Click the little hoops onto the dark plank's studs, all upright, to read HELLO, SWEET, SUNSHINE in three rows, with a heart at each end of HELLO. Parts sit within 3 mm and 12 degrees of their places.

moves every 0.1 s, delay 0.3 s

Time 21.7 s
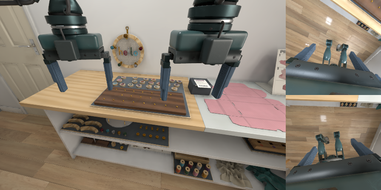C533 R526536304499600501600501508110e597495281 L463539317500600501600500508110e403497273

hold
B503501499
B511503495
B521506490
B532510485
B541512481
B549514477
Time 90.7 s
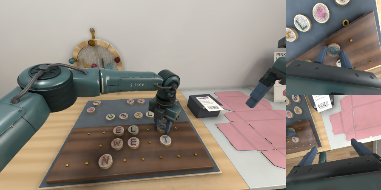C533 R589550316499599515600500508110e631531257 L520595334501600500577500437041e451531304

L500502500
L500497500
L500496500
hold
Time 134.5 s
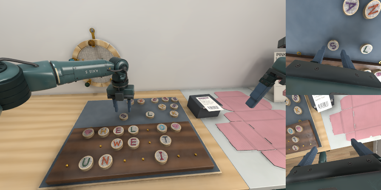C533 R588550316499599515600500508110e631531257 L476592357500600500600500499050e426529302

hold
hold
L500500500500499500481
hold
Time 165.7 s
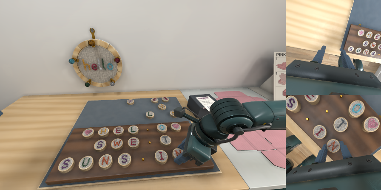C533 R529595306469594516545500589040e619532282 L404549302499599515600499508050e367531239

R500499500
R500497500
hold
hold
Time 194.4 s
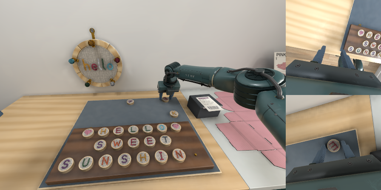C533 R532598397497594534600500508047e570537313 L404550302499599515600499508050e367531239

hold
R500498500
R500486500
R500473499500502500500
R502469493500509500500e503478496
R504474486500517500500e506475494
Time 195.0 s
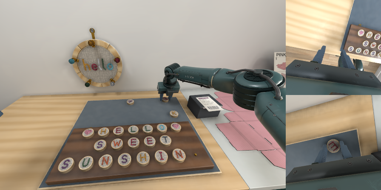C533 R532598397497594534600500509040e570537313 L404550302499599515600499508050e367531239

R505482479500525500500
R506489474500531500500
R507495472500534499500
R506498472500534499500
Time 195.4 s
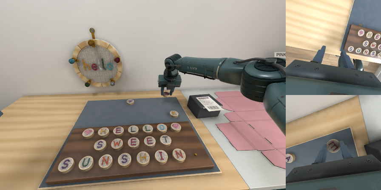C533 R533587394502594534600500496040e572528312 L404550302499599515600499508050e367531239

R506499471500533499500
R506499470500534500500
R506500470500534500500e498488496
R505500470501534500500
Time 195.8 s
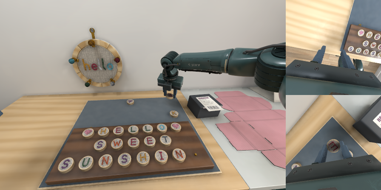C533 R536584382518594529586500449041e574521309 L404549302499599515600499508050e367531239

R504500470500533499500
R504500470500534499500
R504500470500534500500
R504499469500534500500
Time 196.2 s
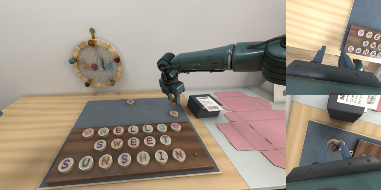C533 R538584368529594517550500414040e574516307 L404550302499599515600499508050e367531239

R504499469500534500500e505493495
R503500470500533500500
R503499470500533499500
R502500470500533499500e515500495
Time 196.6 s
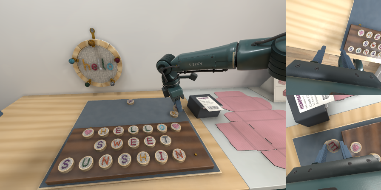C533 R540584355534594500501500400041e575514306 L404550302499599515600499508050e367531239

R502500470501533500500e520503495
R502500470500534500500
R502499471500534500500
R501499470500534499500e523501489
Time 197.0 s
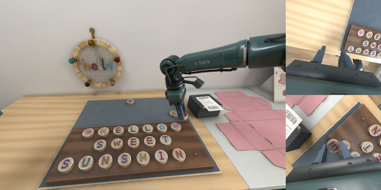C533 R542584342530594484453500412040e579512304 L404549302499599515600499508050e367531239

R501500471500533499500e526505489
R501500472500533500500e525502486
R500500472500533500500e528504484
R500499472500533500500e530508482
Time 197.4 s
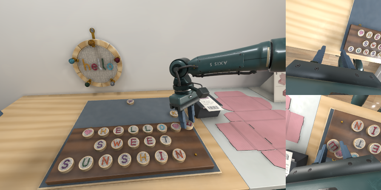C533 R543584328518594471415500447040e589512300 L404550302499599515600499508050e367531239

R501499473500533499500
R501500473500533499500e528507478
R500500479500527500500e525511482
R500500486500519500500e517509487
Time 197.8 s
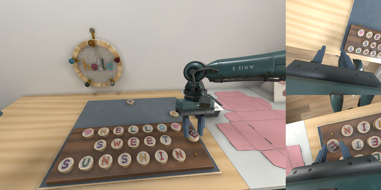C533 R543584316502594466400500495040e601514293 L404550302499599515600499508050e367531239

R500500492500510500500
hold
hold
hold
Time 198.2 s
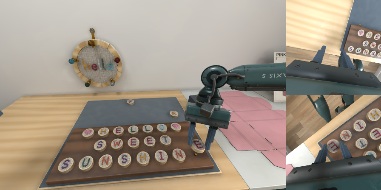C533 R543584306488594468406500535040e612518285 L404550302499599515600499508050e367531239

hold
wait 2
R502512502
R504522504
R503522503
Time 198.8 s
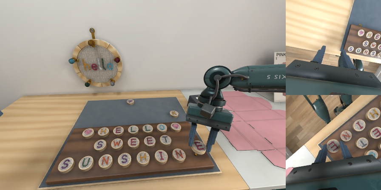C533 R543584306487594468407500537040e612518284 L404550302499599515600499508050e367531239

R501515501e500509504
R499511500e500510504
R500509500e501510503
R500510500
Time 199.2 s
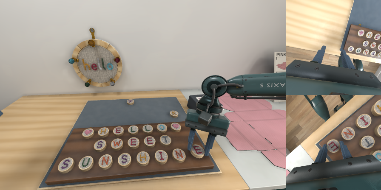C533 R544592307487594468407500537040e612521285 L404550301499599515600499508050e367531239

R500510500
R500511500
R500509500
R501504500
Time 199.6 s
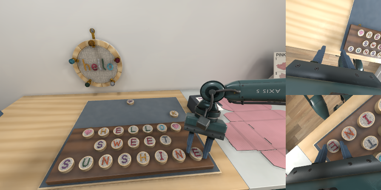C533 R544595307487594468407499537041e613525287 L404550302499599515600499508050e367531239

R500499500
R500498500
hold
hold
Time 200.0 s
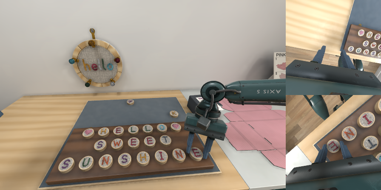C533 R544595307486594468407499537040e613525287 L404550302499599515600499508050e367531239

hold
R500498501499500499510
hold
R500498500
hold
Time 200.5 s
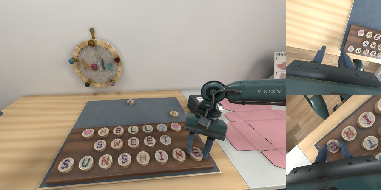C533 R544595307486594468407499537040e613525286 L404550301499599515600499508050e367531239

R500493500
R500479500
R500470500
R500471500
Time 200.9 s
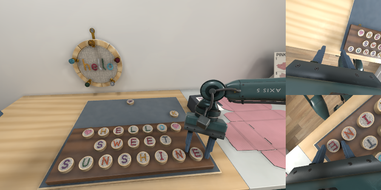C533 R544594307487594468407500537050e613524287 L404550302499599515600499508050e367531239

R500470501
R500462501
R500457501e497483493
R500456500
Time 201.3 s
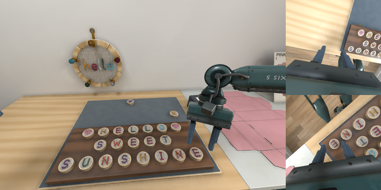C533 R544582307487594468407500537050e614521284 L404550302499599515600499508050e367531239

R500457500
R500457501
R500461501
R500470500
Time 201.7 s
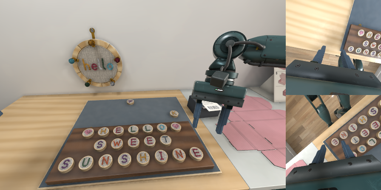C533 R544563307487594468407500537050e613514282 L404549301499599515600499508050e367531239

R500482500
R500493500
hold
hold
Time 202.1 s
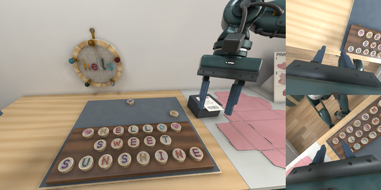C533 R544547307487594468407500537050e611509280 L404549302499599515600499508050e367531239

hold
hold
hold
hold
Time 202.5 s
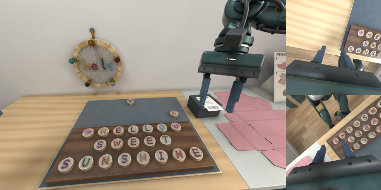C533 R544546307487594468407500537050e610509280 L404549302499599515600499508050e367531239

hold
hold
hold
hold
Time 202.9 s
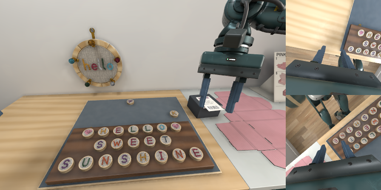C533 R544547307487594468407500537050e610509280 L404549302499599515600499508050e367531239

done
